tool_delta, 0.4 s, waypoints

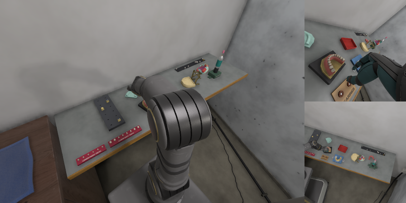R 14 528 484, 1 100 1, 63 -2 78, 13, tips 13 22 105, 13 57 106, 6 37 62. Base. Head -39 48. Camera 608, 0 74 68, 100 0 0

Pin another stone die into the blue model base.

R591328512500500532501t500500500i500500500m500500500 B500500500
